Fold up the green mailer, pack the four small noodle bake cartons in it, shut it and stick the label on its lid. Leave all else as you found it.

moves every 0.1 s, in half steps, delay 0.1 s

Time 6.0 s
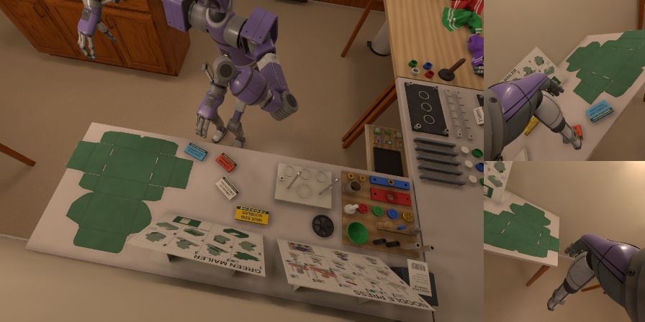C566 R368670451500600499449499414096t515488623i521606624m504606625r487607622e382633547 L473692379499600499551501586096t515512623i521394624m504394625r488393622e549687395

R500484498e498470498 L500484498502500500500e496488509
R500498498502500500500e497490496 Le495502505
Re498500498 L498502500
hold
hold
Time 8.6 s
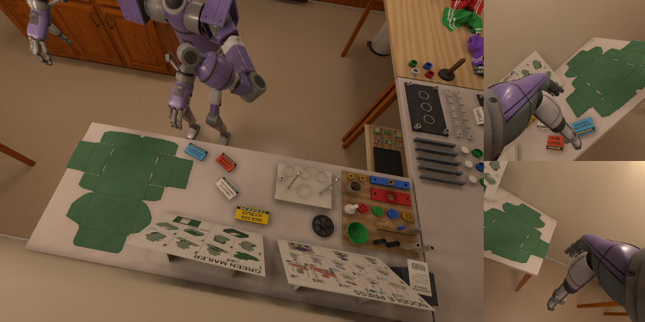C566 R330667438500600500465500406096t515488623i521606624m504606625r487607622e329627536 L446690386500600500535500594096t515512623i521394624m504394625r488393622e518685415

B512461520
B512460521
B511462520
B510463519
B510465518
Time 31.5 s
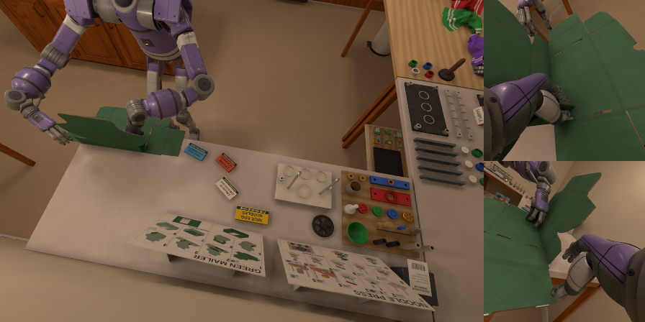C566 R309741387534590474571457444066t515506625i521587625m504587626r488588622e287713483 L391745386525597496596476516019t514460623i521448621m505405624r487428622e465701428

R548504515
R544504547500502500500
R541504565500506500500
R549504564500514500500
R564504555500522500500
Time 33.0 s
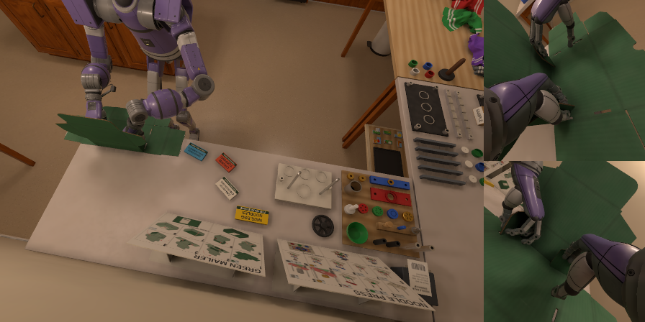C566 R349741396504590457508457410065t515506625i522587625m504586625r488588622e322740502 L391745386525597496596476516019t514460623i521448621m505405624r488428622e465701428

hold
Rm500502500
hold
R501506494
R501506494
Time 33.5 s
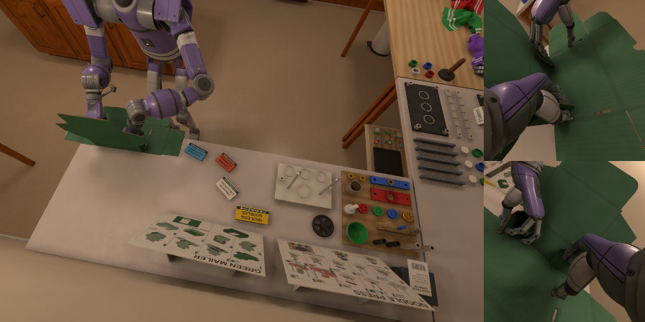C566 R349741396504590457508457410065t515506625i522587625m504587625r488588622e323740502 L391745386525597496596476516019t514460623i521447621m505405624r488428622e465701428

hold
hold
R481464516515474503500t500503500i499496500m500497500r500496500
R466428537526448507500t500504500i499495500m500495500r500495500
R468426547524436508500
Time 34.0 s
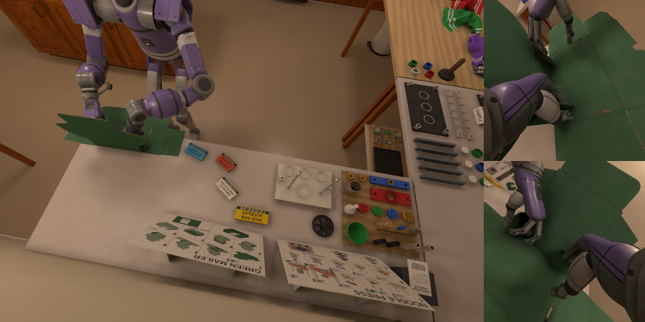C566 R347737399507593463520463409063t515508625i521585625m504586625r488586622e318739500 L391745386525597496596476516019t514460623i521447621m505404624r488428622e465701428

R489454547515436503500t500503500i500498500m500499500e407442481
R512478542504430497500t500515498i500492499m500496499e439460500
R531496535492428491500t499501500i501500500m500499500e465476507
R547506532487432484500t499498500i500502500e486492511
R558512538484440479500e505508517
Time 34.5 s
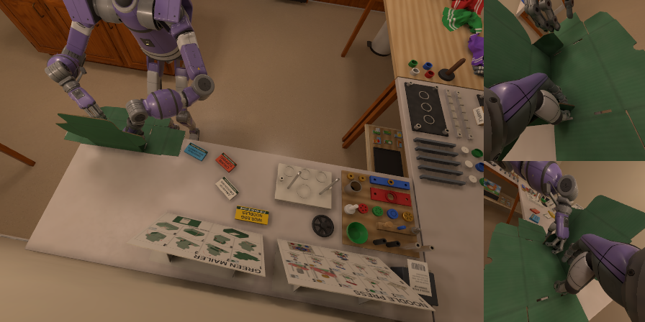C566 R349729410524594476569466436049t515516624i521579625m504581625r488583622e296726496 L391745386525597496596476516019t514460623i521447621m505405624r488428622e465701428

R565518553479456467500e528528548
R568524566478472458500
R566530577479484457500
R560538580483488463500
R549552572488494478500
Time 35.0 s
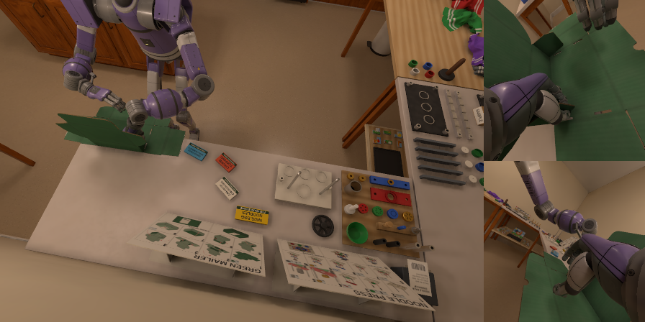C566 R367734427559576472568435467055t514512624i521582625m504582625r488583622e303733511 L391745386525597496596476516019t514460623i521447621m505405624r488428622e465701428

R535568556
R527574525
R523572493
R511552463
R500518449
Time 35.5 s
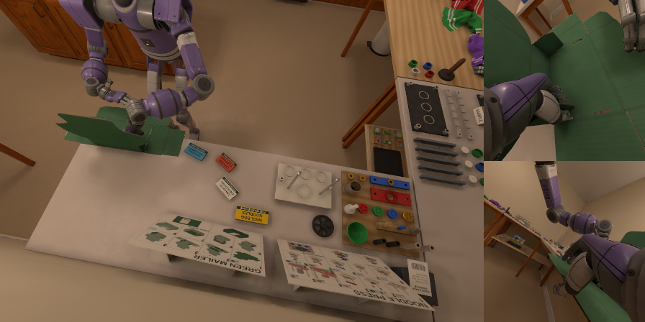C566 R376751435564570470564429471055t514512624i521582625m504582625r488583622e314736526 L391745386525597496596476516019t514460623i521447621m505405624r488428622e465701428

R497474462
R497438476t497502500
R497420476t496504500
R496422466500498500500t495505500
R492430451t496506500
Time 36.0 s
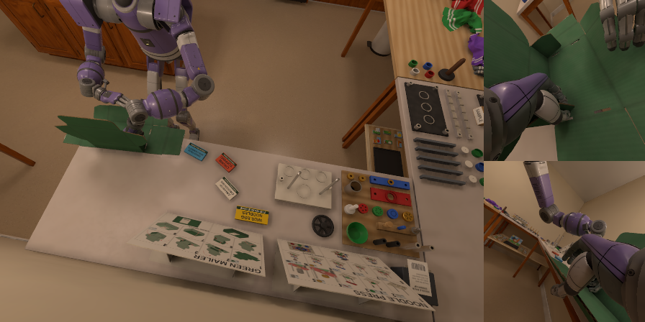C566 R375740427564571470564429470058t517509624i521582625m504582625r488583622e312737517 L391745386525597495596476517019t514460623i521447621m503405624r488428622e465701428

R490446437t496505500
R488464425t497505500
R489482423
R488500429
R491512443t494506499
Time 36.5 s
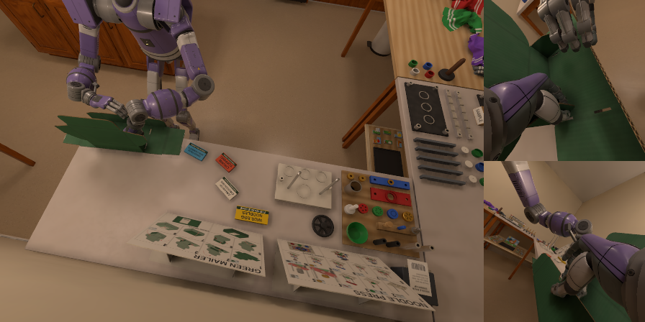C566 R373730411565570471564429470056t518510625i521582625m504582625r488583622e310736499 L391745386525597495596476517019t514460623i521447621m503405624r488428622e465701428

R493514465t493505499
Rt492503499
hold
Rt493499500
hold
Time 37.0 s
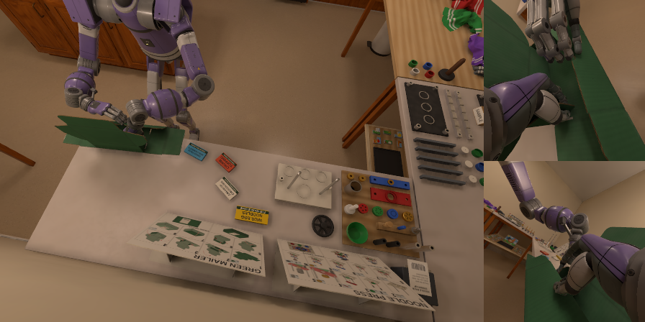C566 R372732405565570471564429470051t515516624i521582625m504582625r488583622e311735493 L391745386525597495596476517019t514460623i521447621m503405624r488428622e465701428

R488500521500504500500t494493500i500504500m500504500r500504500
R470496565497512496500t495490500i500505500m500505500r500505500e488510588
R446498592497518494500t497489500e484506629
R431508587497520494500t499491499
R417520565497520496500t500494499
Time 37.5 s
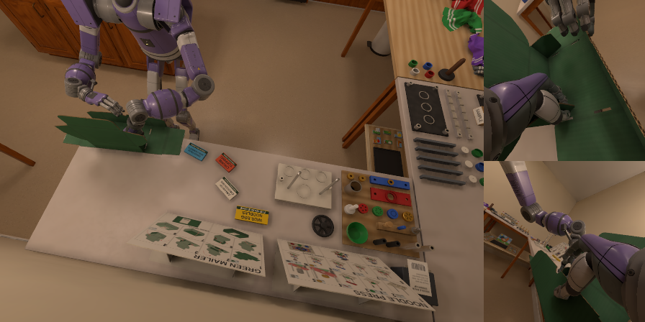C566 R364731418563568463559427466065t510507624i521587625m504586625r488587622e309736507 L391745386525597495596476517019t514460623i521447621m503405624r488428622e465701428

R409532546500516498500t504500500
R409536526500514500500t504502501
R412534507500512500500t504503501
R433518480502506502500
R460500453503498504500t501501500
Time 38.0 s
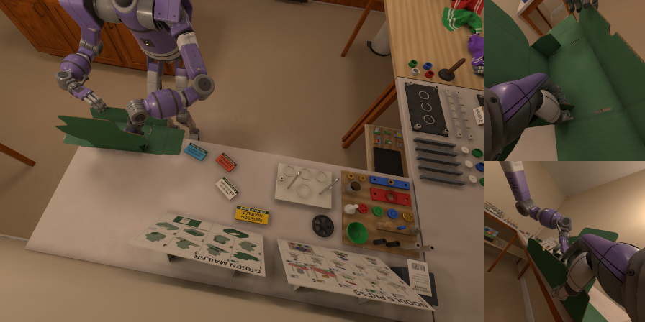C566 R341738426559567454553425459066t515506625i521587625m504586625r488588622e307733527 L391745386525597495596476517019t514460623i521447621m503405624r488428622e465701428

R491486432505484505500
R512480424506470509500
R533476437506462511500
R555476459506458511500t499502500
R571482486504462509500t498504500
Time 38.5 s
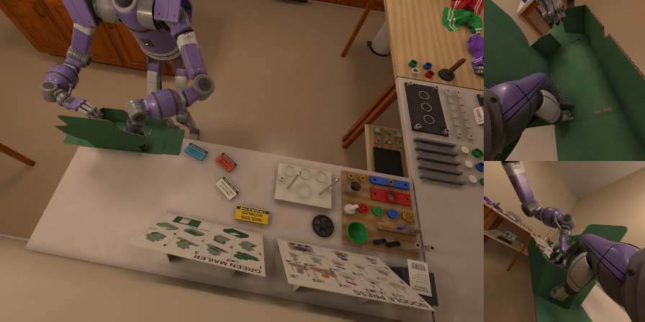C566 R343734411563572471566431469068t516504624i521587625m504586625r488588622e299730503 L391745386525597495596476517019t514460623i521447621m503405624r488428622e465701428

R577490509502468510500
R570502525502474510500t499505500
R557512530502480508500t500505500
R540518527501486506500t501505500
R528516519503490504500
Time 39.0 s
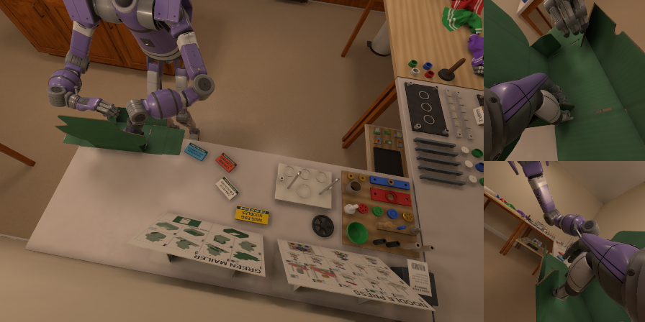C566 R360733416561578488577438486064t513507624i521587625m504586625r488588622e301728491 L391745386525597495596476517019t514460623i521447621m503405624r488428622e465701428

R514508510
Rt502501500
R500502500t502500500
Rt502499500
Rt502498501
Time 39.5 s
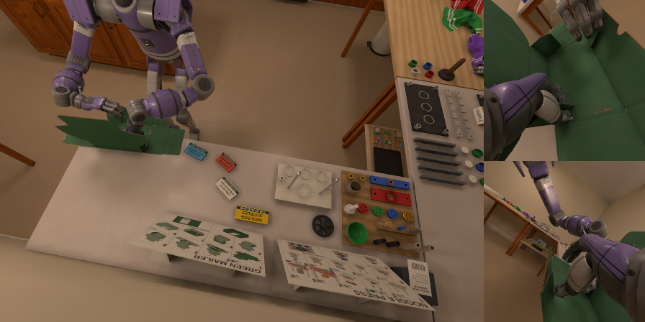C566 R362735418561579491578439488062t514510624i521587625m504586625r488588622e301729491 L391745386525597495596476517019t514460623i521447621m503405624r488428622e465701428

hold
R500502498500500500500t502497500
R500500498
Rt501497500
Rt501497500
hold
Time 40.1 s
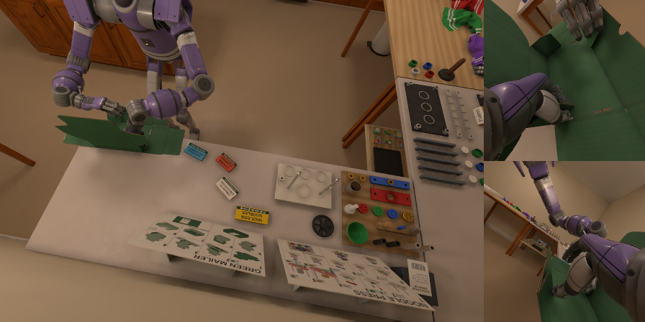C566 R362735418561579491578439488064t515507625i521587625m504586625r488588622e301729491 L391745386525597495596476517019t514460623i521447621m503405624r488428622e465701428

hold
R469458500498510490500t501495500i500503500m500503500r500503500
R439420500497518482500t501489500i500508500m500509500r500508500
R422426505496522480500t501483499i500513500m500514500r500513500
R420462509497522484500t500485498i500515499m500517500r500513500
R418504518498524488500r500509500
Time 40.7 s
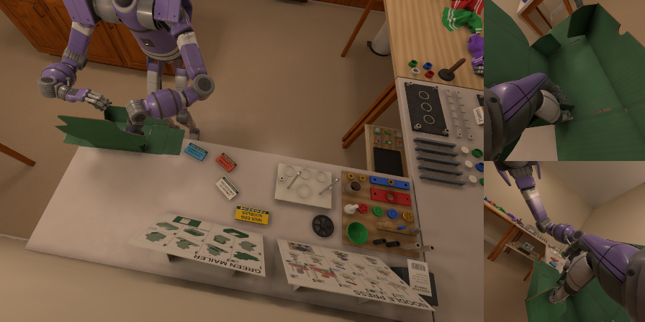C566 R350722419567572481569430481090t516493624i521598625m504598626r488598622e297727497 L391745386525597495596476517019t514460623i521447621m503405624r488428622e465701428

R409530526498524492500t499497499i500505499r500507500
R405554535499522494500
R406568539499522496500
R412578541498522498500
R417586545497520496500
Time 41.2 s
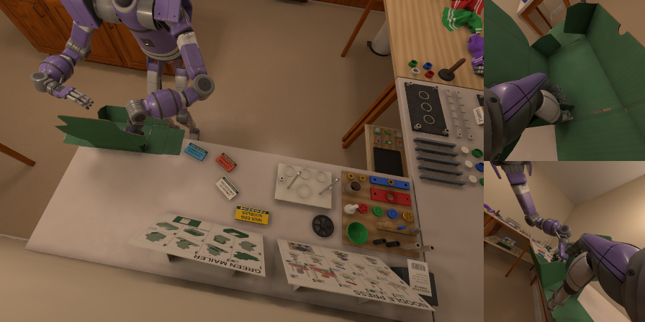C566 R326732426566567465559426468096t515487623i521606624m504607626r487607622e296728516 L391745386525597495596476517019t514460623i521447621m503405624r488428622e465701428

R427590543497518494500
R440592538497516493500
R452598538494514489500
R462606534491512487500
R480600512495508493500
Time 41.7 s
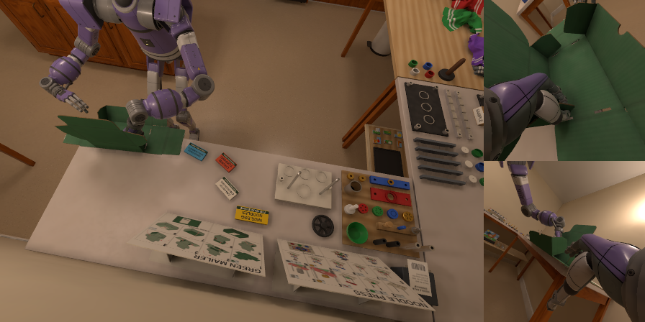C566 R310756437564560452547420464096t515487623i521606624m504607626r487607622e303731525 L391745386525597495596476517019t514460623i521447621m503405624r488428622e465701428

R491590487
R496556456
R494522438
R494490446
R496464466e487494494
